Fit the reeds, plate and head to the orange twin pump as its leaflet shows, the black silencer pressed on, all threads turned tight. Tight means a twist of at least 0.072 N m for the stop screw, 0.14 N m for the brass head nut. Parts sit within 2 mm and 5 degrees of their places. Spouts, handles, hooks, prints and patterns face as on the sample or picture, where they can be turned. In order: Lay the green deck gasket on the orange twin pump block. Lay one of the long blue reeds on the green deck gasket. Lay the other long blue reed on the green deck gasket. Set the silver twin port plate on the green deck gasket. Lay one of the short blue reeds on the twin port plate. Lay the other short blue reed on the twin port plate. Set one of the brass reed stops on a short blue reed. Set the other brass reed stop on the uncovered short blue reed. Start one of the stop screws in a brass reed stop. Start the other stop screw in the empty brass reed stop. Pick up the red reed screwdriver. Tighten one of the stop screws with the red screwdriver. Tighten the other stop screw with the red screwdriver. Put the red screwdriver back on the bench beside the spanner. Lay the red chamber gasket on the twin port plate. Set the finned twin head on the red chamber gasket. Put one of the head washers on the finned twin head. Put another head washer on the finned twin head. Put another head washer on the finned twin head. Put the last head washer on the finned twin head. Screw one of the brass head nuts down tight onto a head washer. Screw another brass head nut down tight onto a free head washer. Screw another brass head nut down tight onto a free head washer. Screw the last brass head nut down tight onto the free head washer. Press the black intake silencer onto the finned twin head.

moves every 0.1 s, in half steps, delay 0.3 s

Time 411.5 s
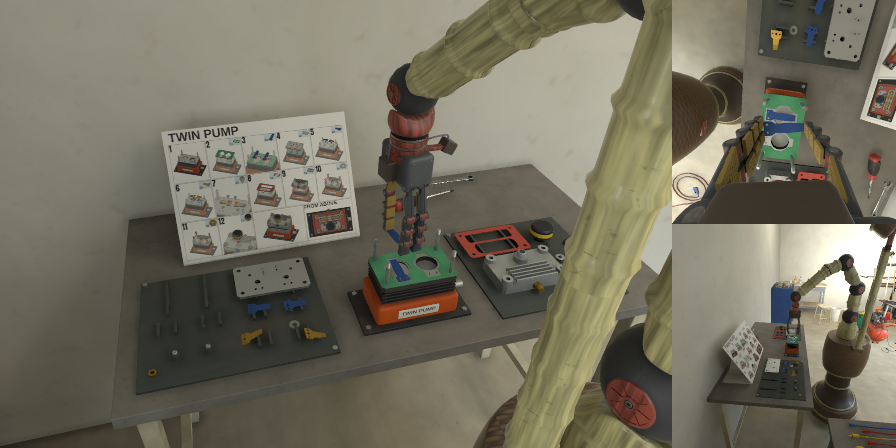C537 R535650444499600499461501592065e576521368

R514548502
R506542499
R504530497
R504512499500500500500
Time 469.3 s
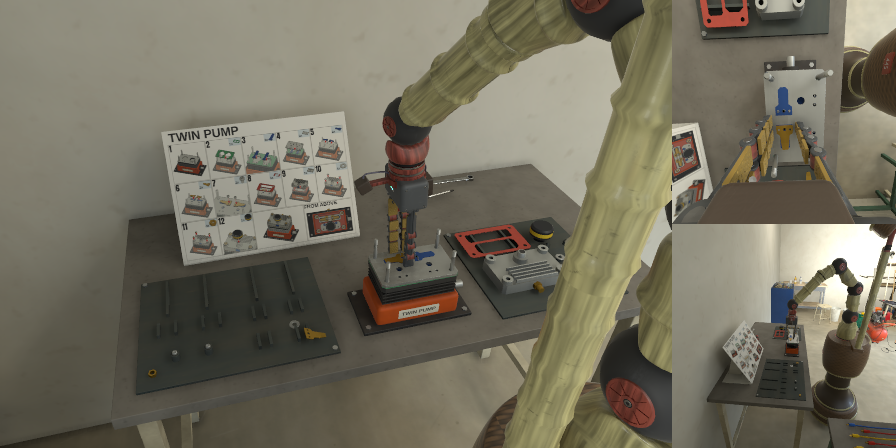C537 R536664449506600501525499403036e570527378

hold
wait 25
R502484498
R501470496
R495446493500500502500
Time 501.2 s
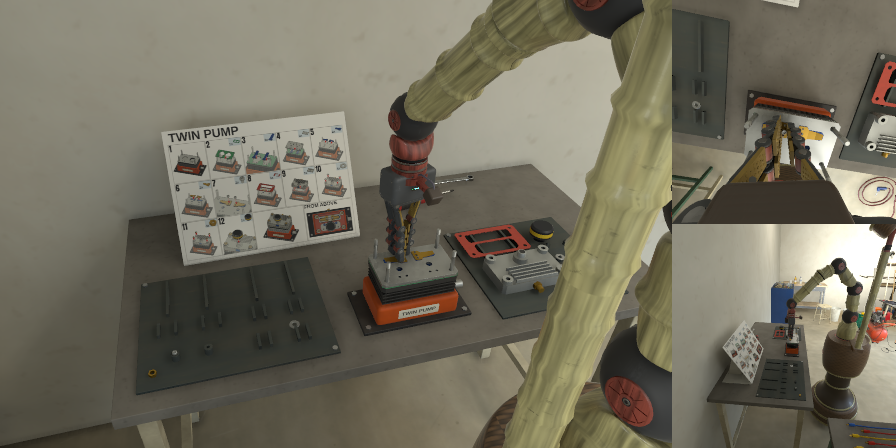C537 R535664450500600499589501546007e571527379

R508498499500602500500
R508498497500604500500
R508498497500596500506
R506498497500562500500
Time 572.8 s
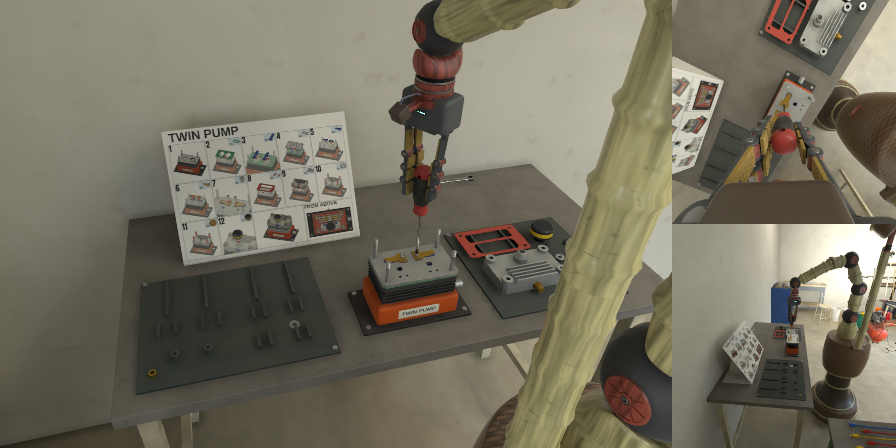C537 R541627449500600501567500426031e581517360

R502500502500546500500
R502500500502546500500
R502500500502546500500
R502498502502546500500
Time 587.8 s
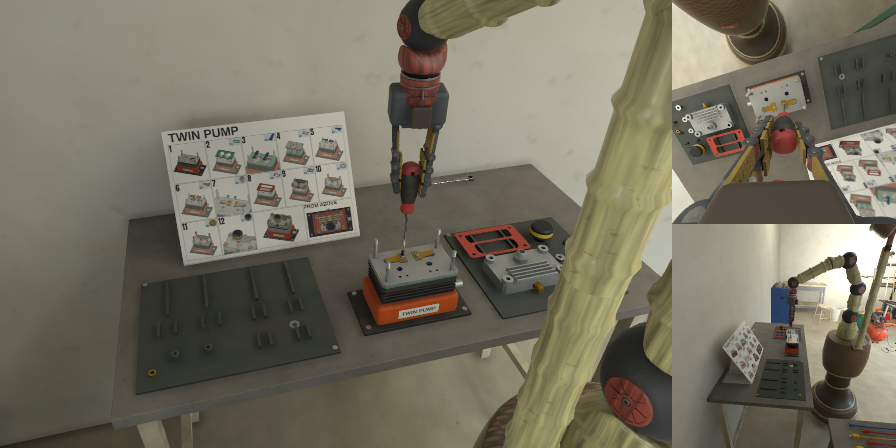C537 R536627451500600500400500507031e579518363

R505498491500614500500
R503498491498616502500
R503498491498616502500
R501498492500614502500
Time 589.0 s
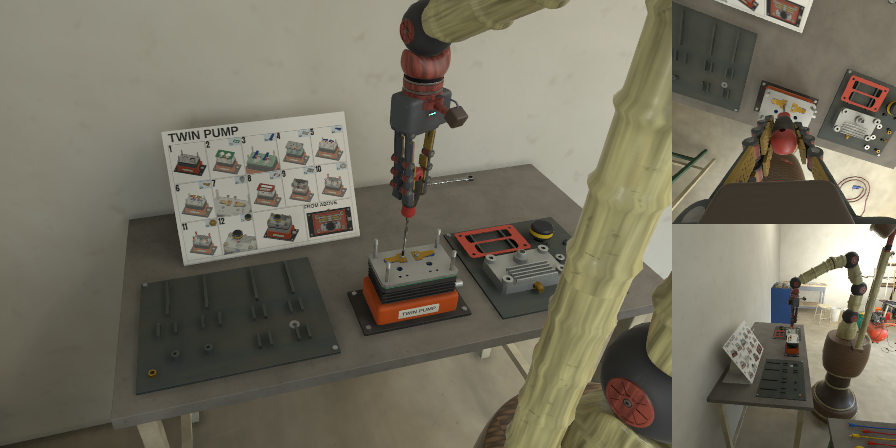C537 R536627447500600500587500549031e580517361

R498498502502616502500
R498498502502614500500
R499500504502614500500
R499500504502614500500
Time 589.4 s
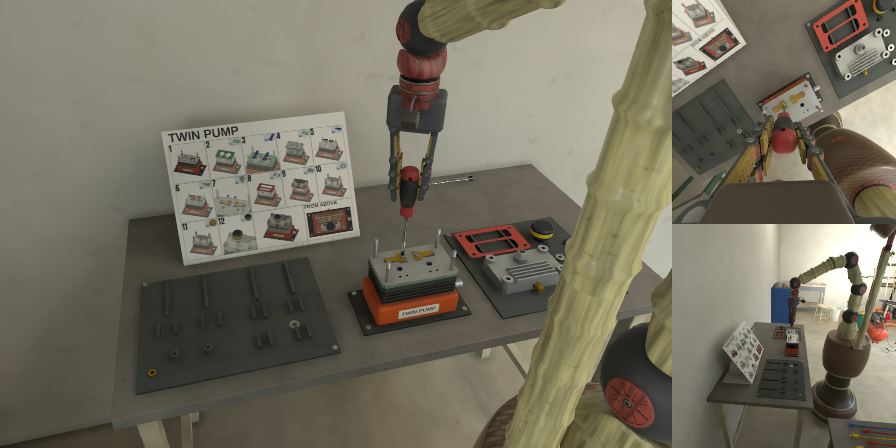C537 R535627447500600499597500476031e579517361

R499500504502614500500
R501500506502614500500
R503500506502616500500
R505500507502616500500
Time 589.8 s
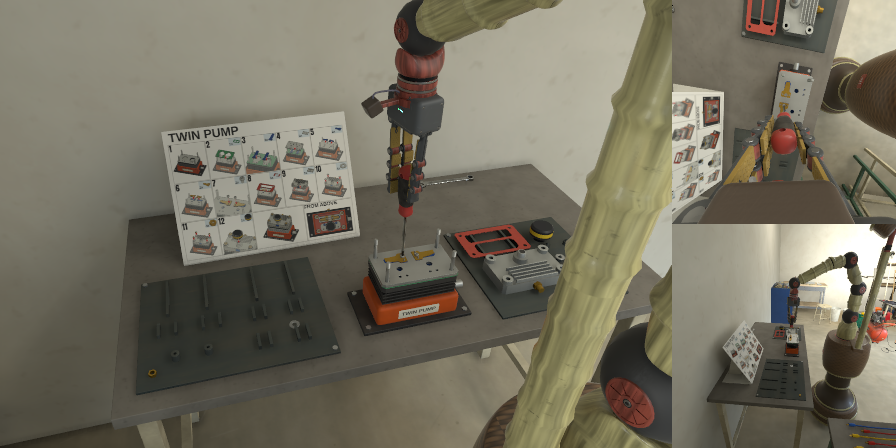C537 R534627448500600500535500407031e579517362

R505498505502606500500
R505494503502566500500
R502492500502516500500
R499490496502456500500
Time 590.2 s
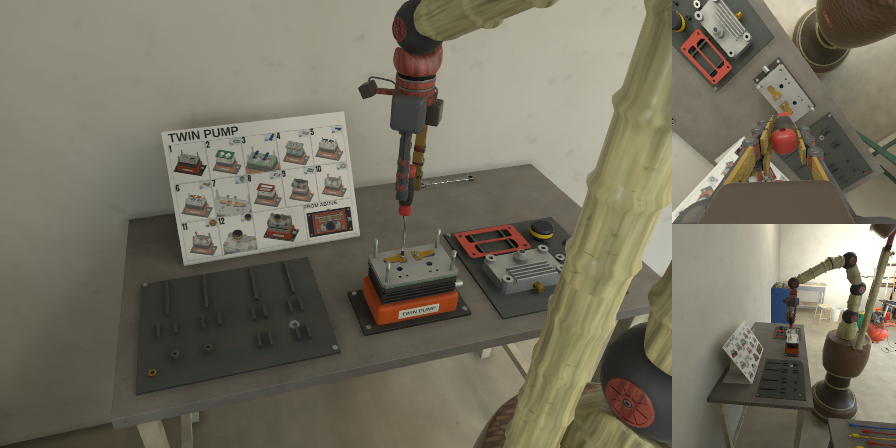C537 R534627450500600500462500408031e578518363

R499492492502408500500
R498496488502388500500
R500498488500384500500
R502498489498384500500
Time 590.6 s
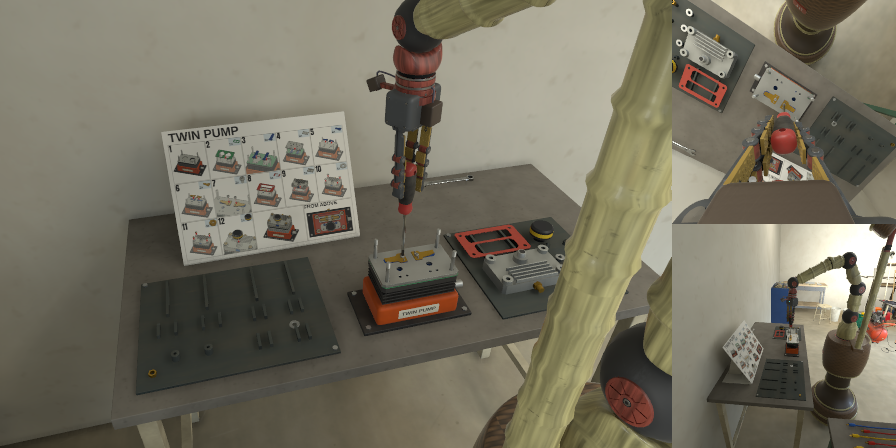C537 R534626450501600500440500420031e578518363

R504498489498384498500
R506496489500384498500
R508496488500382500500
R511496492500382500500
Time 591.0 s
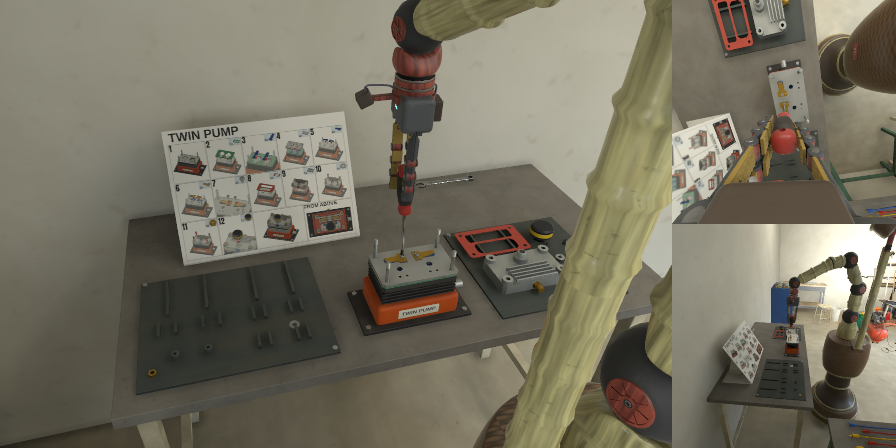C537 R533626448500600500521500402031e579517362

R511496494500384500500
R512496496500384498500
R512496498500382498500
R512496500500382498500
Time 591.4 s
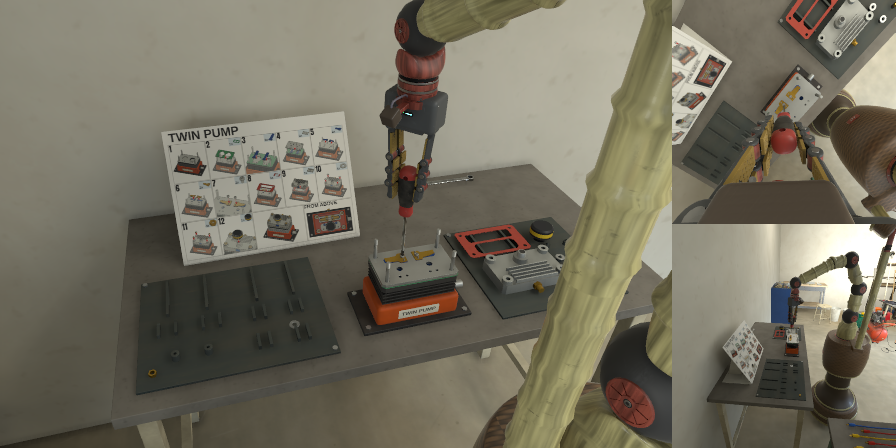C537 R534627446500600501589500453031e580517360

R512496502500382500500
R511496502500382500500
R509496505500384498500
R507498507502384498500
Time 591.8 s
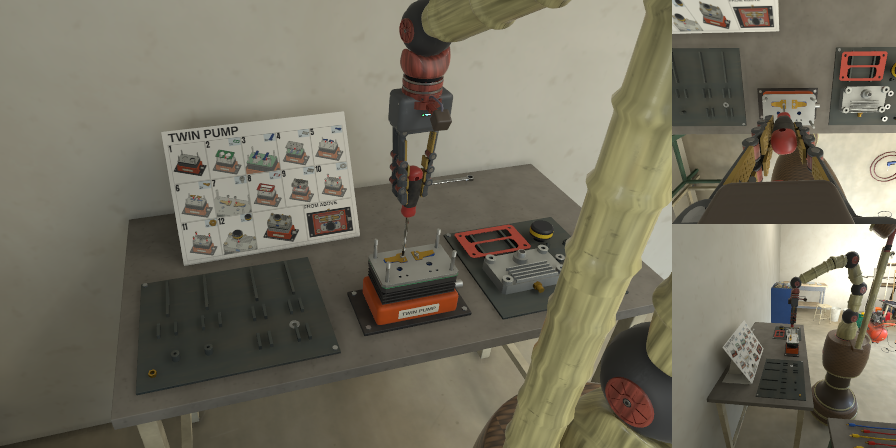C537 R536626446500600500592500538031e580517360

R505498507500382500500
R503498508502382500500
R501496508502382498500
R499496508502382498500
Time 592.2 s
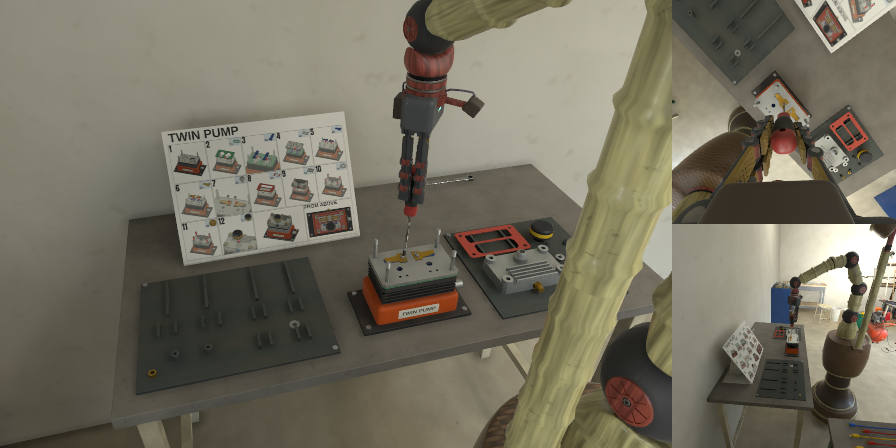C537 R538626448500600500530500596031e580517360

R497496507502390498500
R498498502500432500500
R502498500500476500500
hold
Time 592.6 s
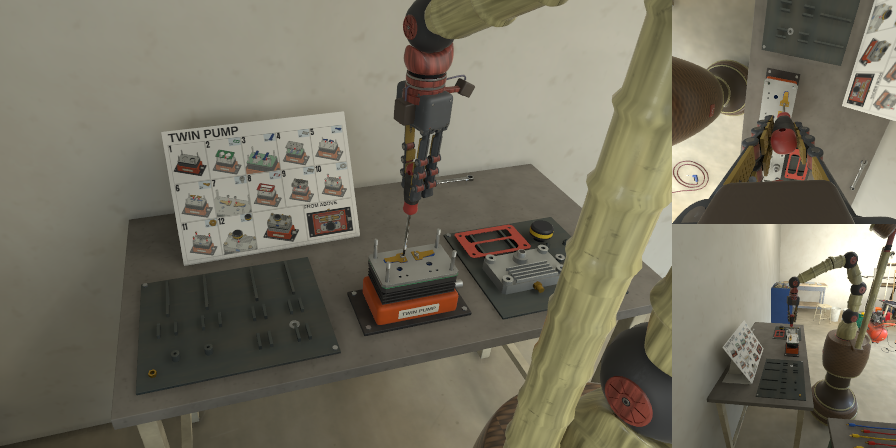C537 R538626450500600500445500583031e580517362

hold
R502496498
R500494498
hold
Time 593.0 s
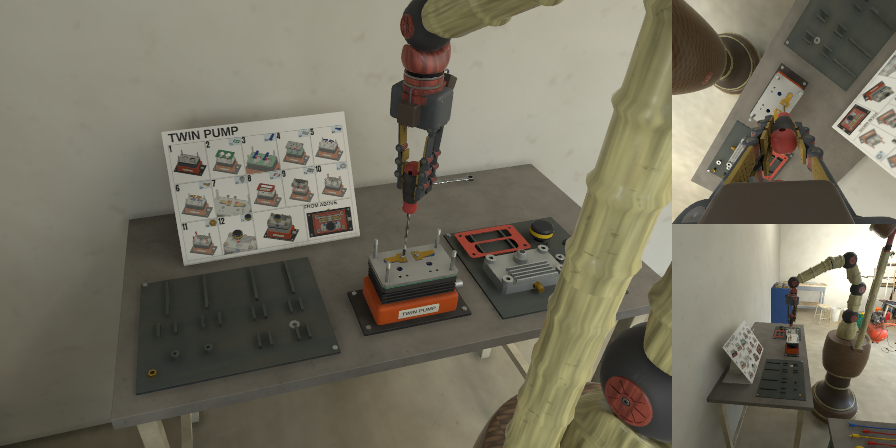C537 R537626451501600500422500563031e579517363

hold
R502500498
R502506498500508502500
R503506495500548502500
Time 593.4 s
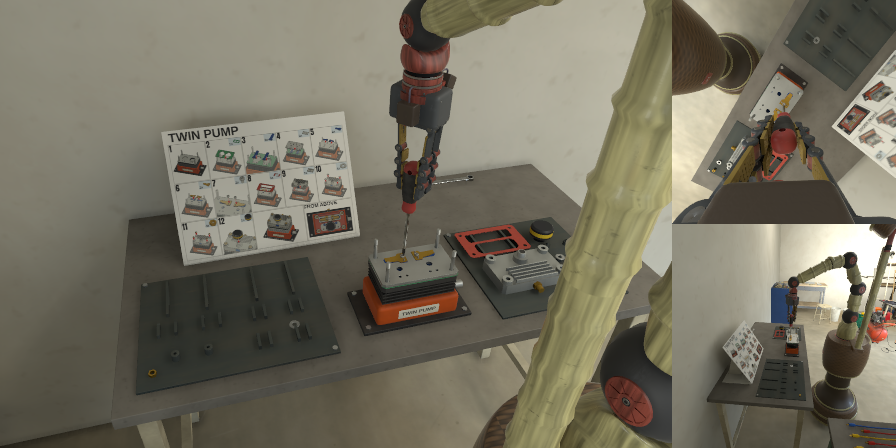C537 R537626451501600500422501563031e579517363

R507500493502592502500
R504500489502612502500
R503500491500618500500
R501500492500618502500
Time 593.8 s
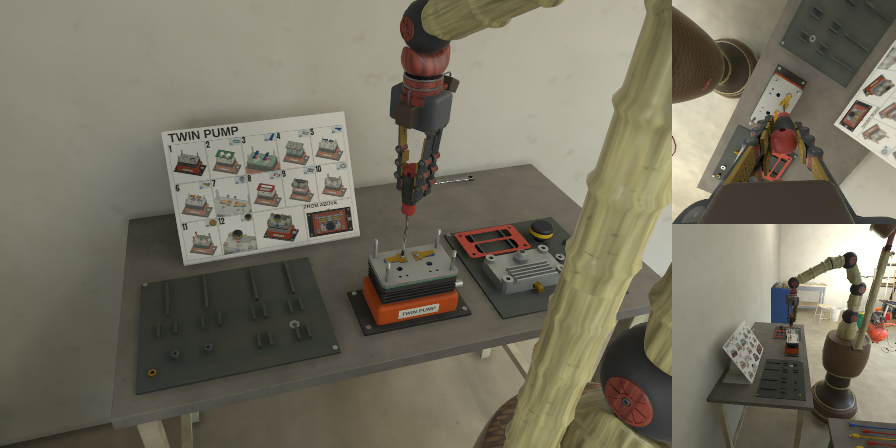C537 R537627450500600500433500574031e579517363

R499500494500618502500
R499500494500618502500
R499500494500620502500
R499500494503620504500
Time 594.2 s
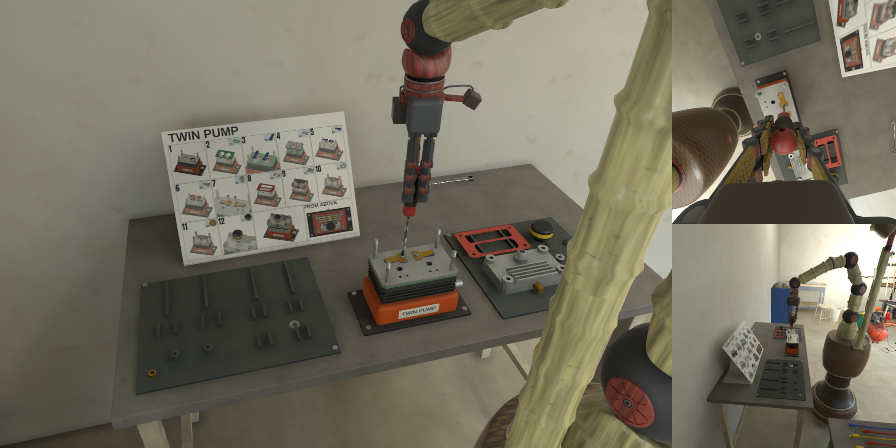C537 R537627449501600500500500600031e580517361

R497500494502618502500
R497500496502618502500
R496500499502618502500
R498500500502618502500
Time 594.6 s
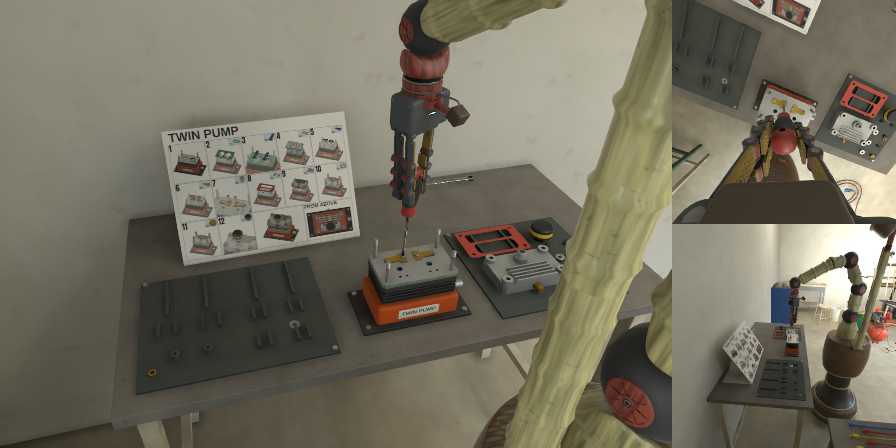C537 R536627447501600500584500554031e580517361

R498500500502618502500
R498500502502620502500
R498500502502620500500
R499500504500618500500
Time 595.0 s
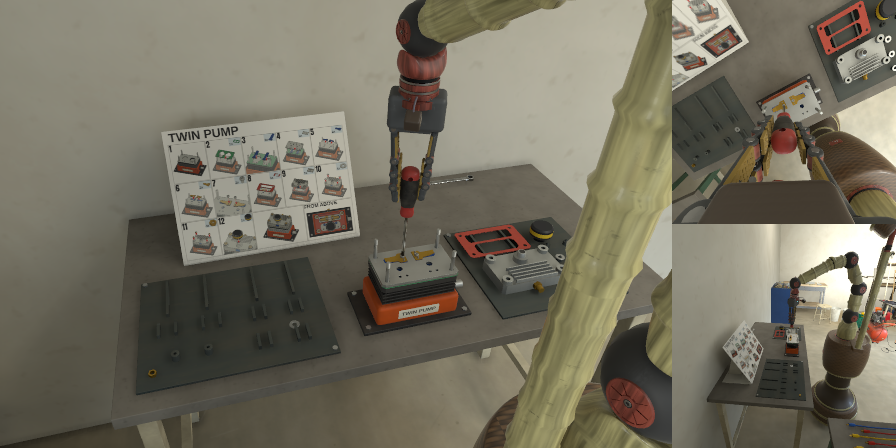C537 R535627447500600500596500471031e579517361

R499500504500618500500
R501500504502618500500
R501500504502618500500
R503500506502618500500
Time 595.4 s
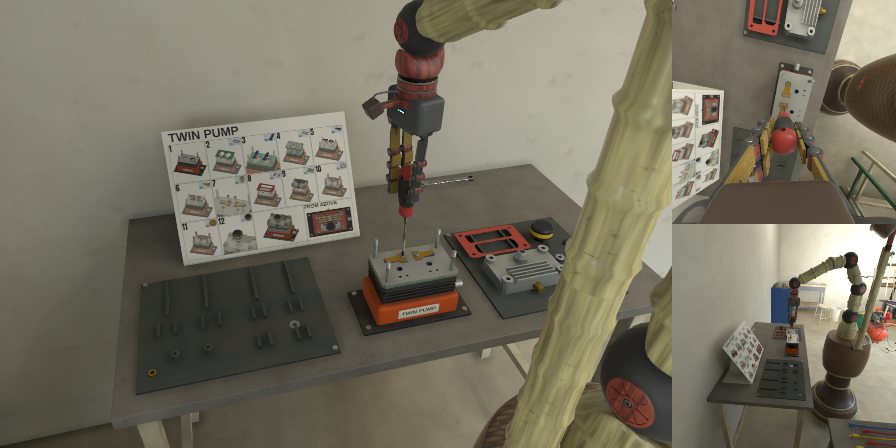C537 R534627448500600500538500407031e579517362

R503500506500610502500
R503496504500570502500
R502492500502518502500
R499492494502458500500
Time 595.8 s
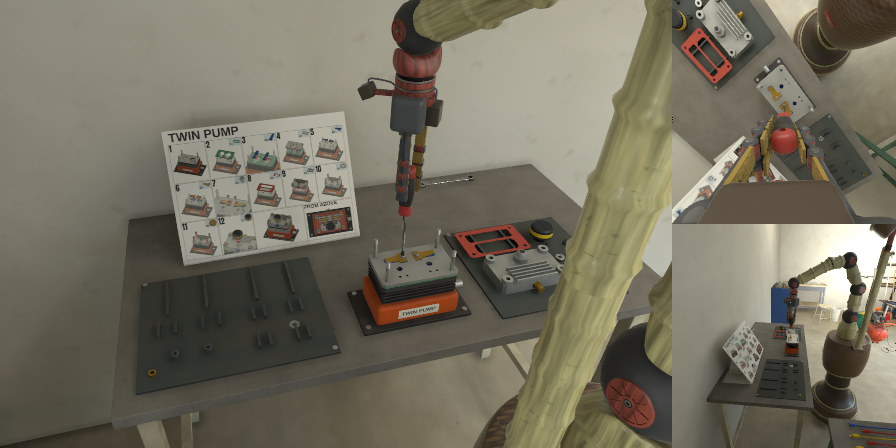C537 R534627449500600500453500412031e578518363

R499492492502410500500
R498496490500388500500
R502498489500384500500
R504498489500384500500
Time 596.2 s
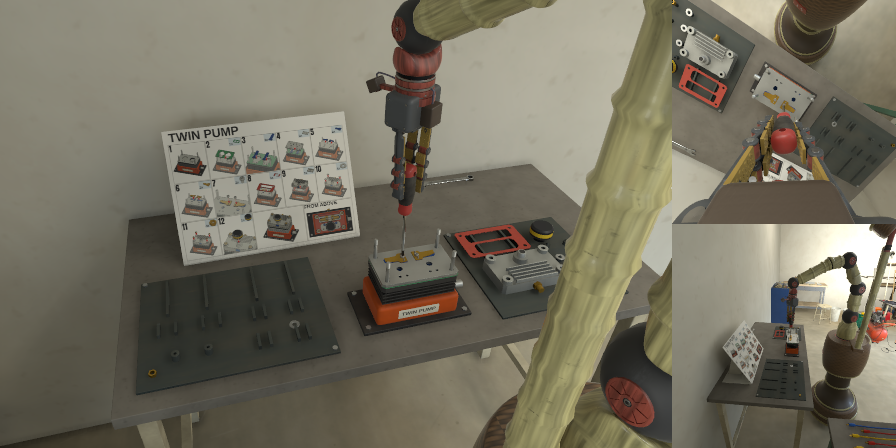C537 R533627450501600500439501420031e578518363

R506496489498384500500
R507496491498382500500
R509496492500382500500
R509496492500384500500
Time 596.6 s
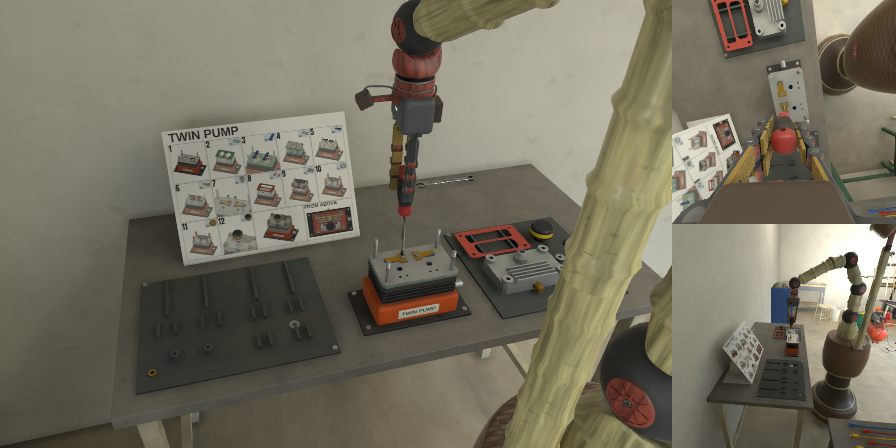C537 R533627448500600501520501402031e579517361

R511496494500384498500
R512498496500382498500
R512498498500382498500
R512496500500382498500
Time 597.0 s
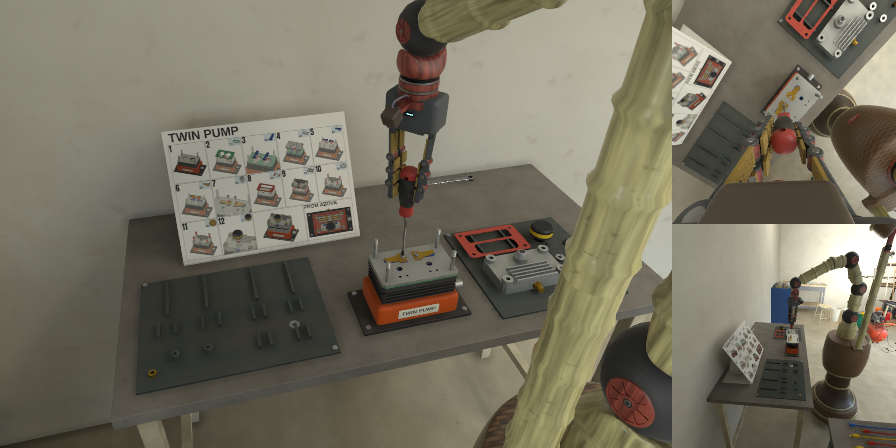C537 R534627447500600500588501453031e580517360

R511496502500382498500
R509496505500384498500
R507498505500384498500
R507498507500382498500
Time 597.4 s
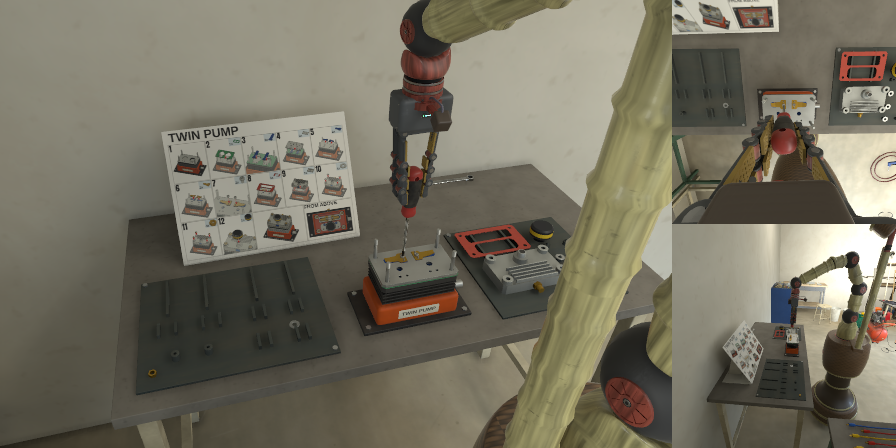C537 R536627447500600500592500538031e580517360

R505496507500382498500
R503496508502382498500
R501496506502382498500
R499498506502382498500
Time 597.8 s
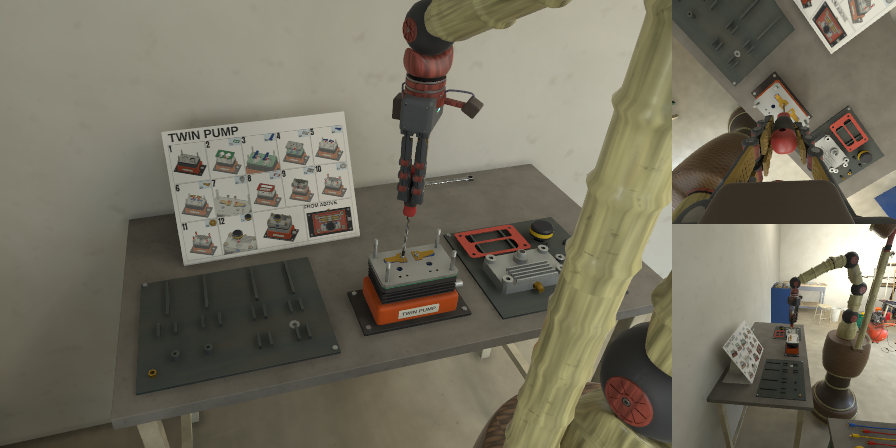C537 R537627448500600500540500592031e580517361

R497498507502390500500
R498498502500432500500
R502496500500476500500
R502496498502496500500
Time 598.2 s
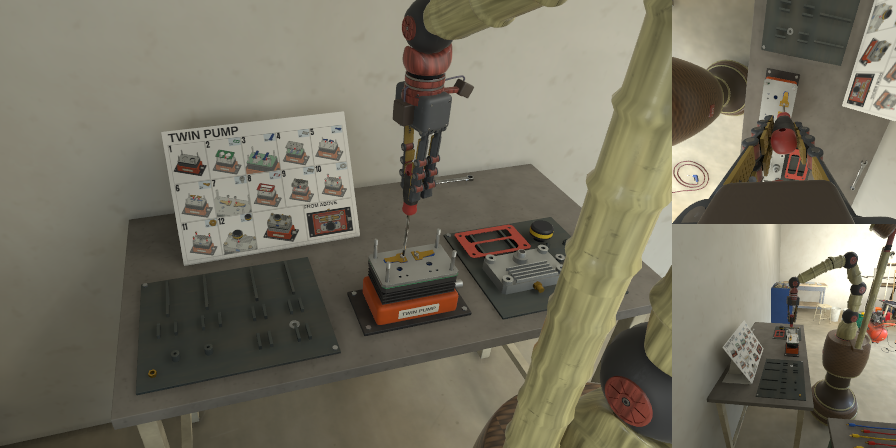C537 R537627450500600500454500589031e580517362

hold
hold
R502500500
R504502499500508500500
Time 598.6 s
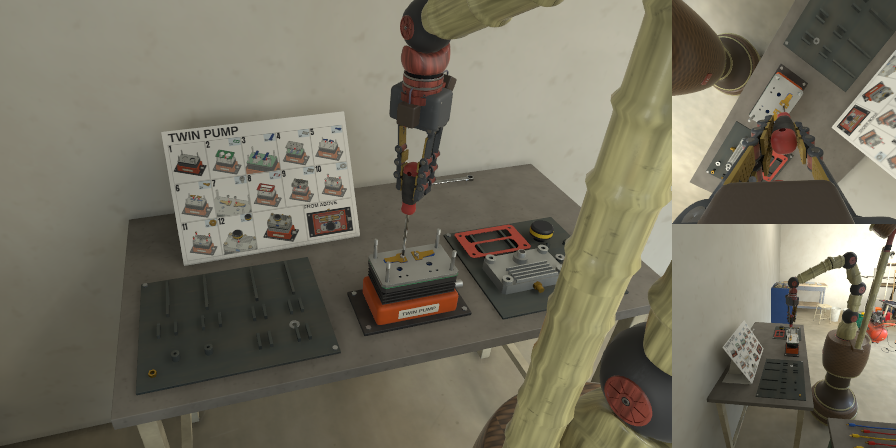C537 R537627451500600500422500563031e579517363

R506500497502548502500
R507500493502592502500
R505498491502614500500
R503498491502618500500
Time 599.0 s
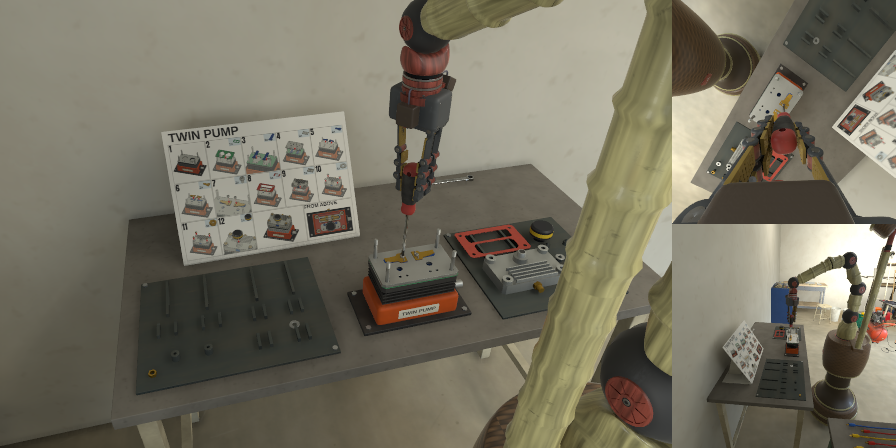C537 R537627450500600500424500564031e579518363

R501498492500618502500
R501498494500618502500
R499498494502618502500
R499498494502618502500
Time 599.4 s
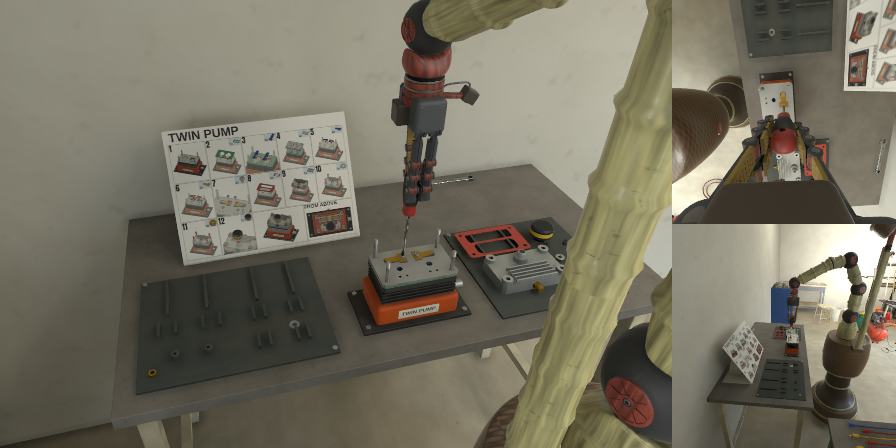C537 R537627449500600500479500598031e580517362

R499498494502618502500
R499498496502616502500
R499498496502616502500
R498498498502618502500
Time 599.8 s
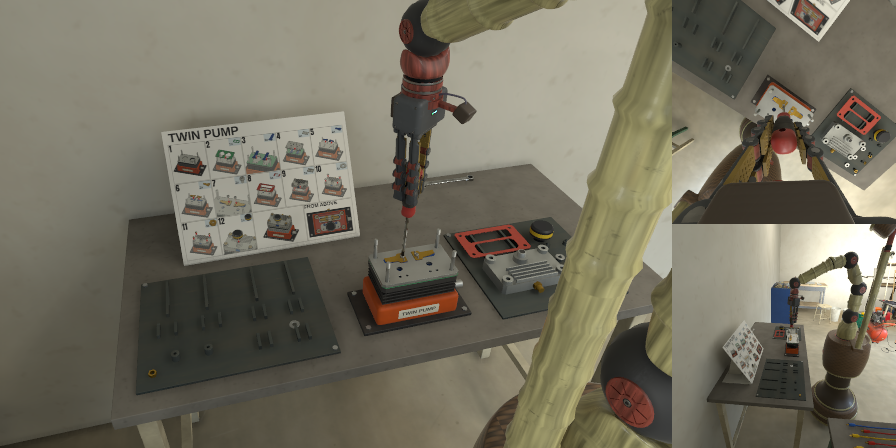C537 R536627448501600500571500571031e580517361

R498498498502618500500
R498498500502618500500
R498498500502618500500
R498498500502618500500
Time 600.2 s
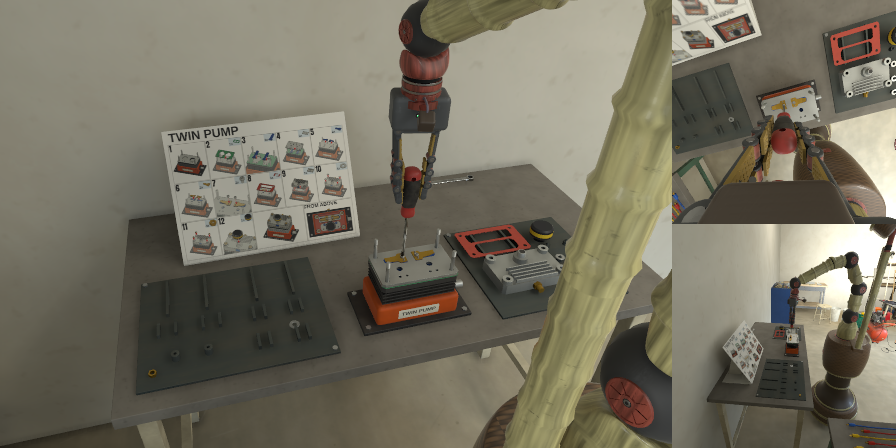C537 R535627447500600499600500491031e580517361

R498498502502616500500
R498498502500616500500
R499498504500618500500
R501498504500618500500
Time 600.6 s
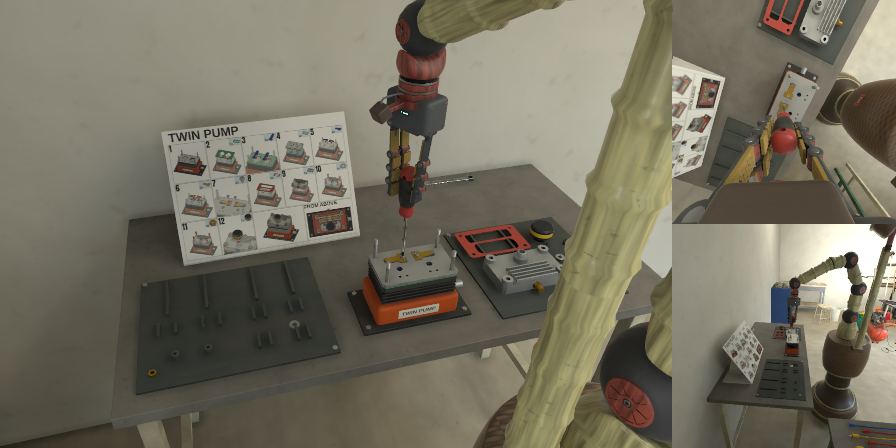C537 R534627448500600500556500417031e579517361

R501498506500618500500
R503498506500610502500
R503494504500568502500
R502492500502516502500
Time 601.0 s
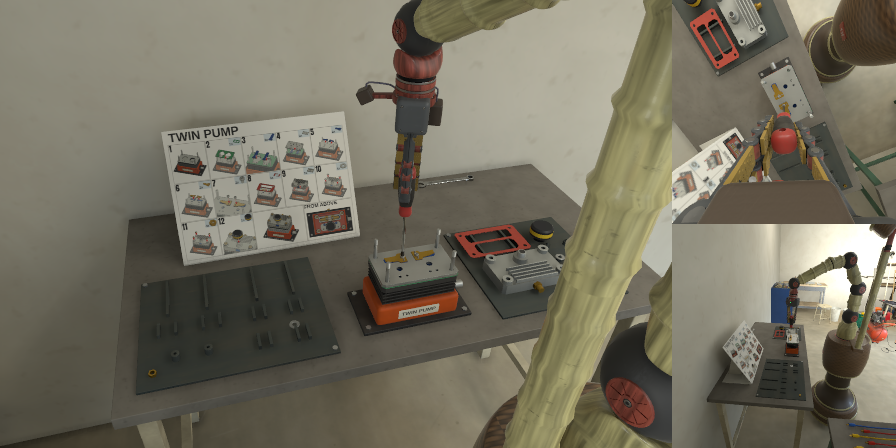C537 R534627449500600500472500404031e579518363

R499490496502456500500
R499492492500408500500
R500496490500388500500
R502498489500384500500
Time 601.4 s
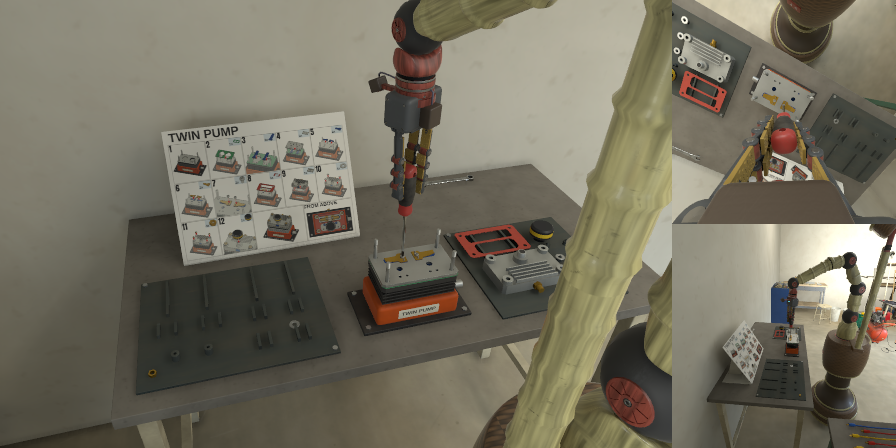C537 R534627450501600500429500429031e578518363

R504496489500384500500
R506496489500384500500
R509496490500382498500
R509496492500382498500
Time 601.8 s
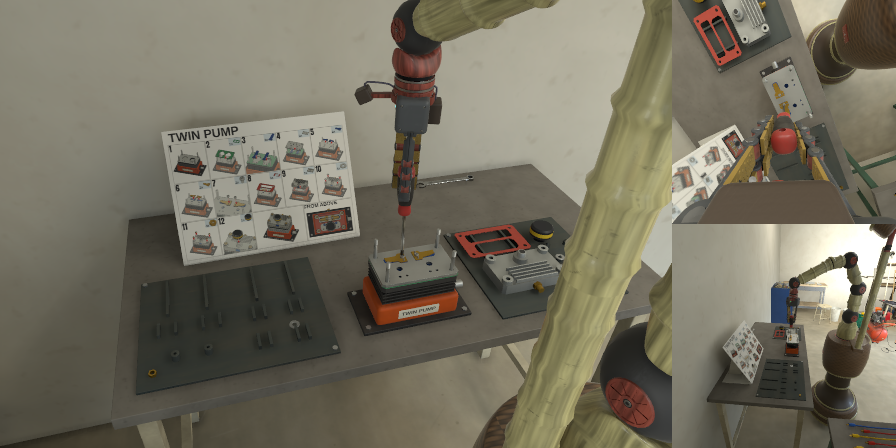C537 R533627448500600501498501400031e579517362

R509496494500384498500
R511496494500384498500
R512496496500382498500
R512496500500382500500
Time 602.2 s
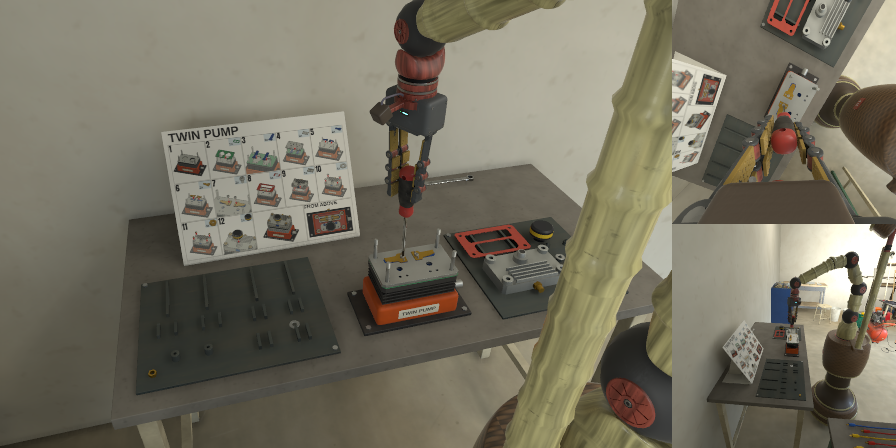C537 R534627447500600501576500435031e580517360

R512498502500382500500
R511498502500382498500
R509496505500384498500
R507496507500384498500
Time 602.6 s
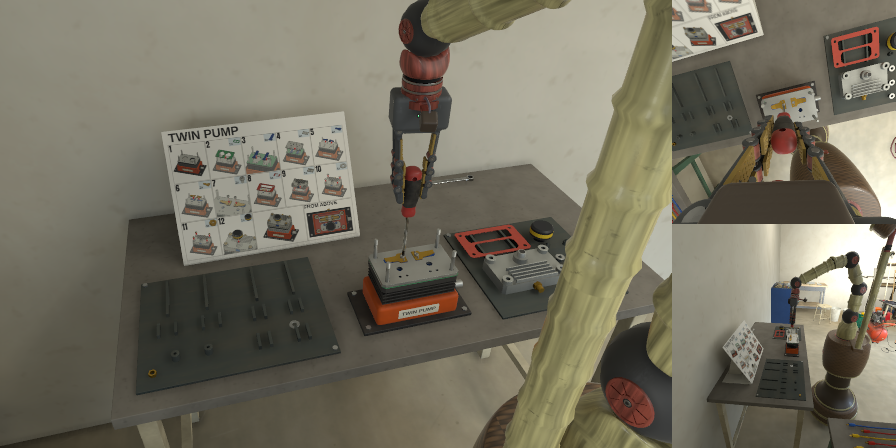C537 R536627447500600501599500517031e580517360

R505496507502382498500
R503496508502382498500
R501496506502382498500
R499498506502382498500
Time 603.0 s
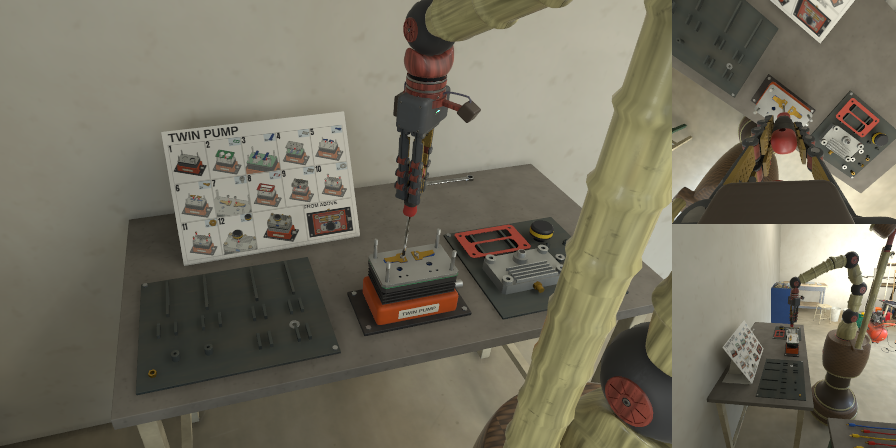C537 R537627448500600500550500586031e580517361

R499498506502382498500
R499496504500392500500
R498498502500432500500
hold
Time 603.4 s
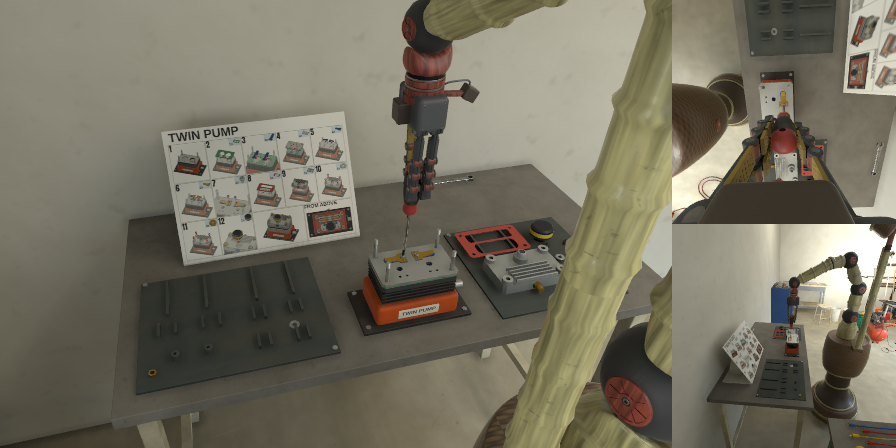C537 R537627449500600500476500597031e580517362

R502496498502496500500
hold
hold
R502500500
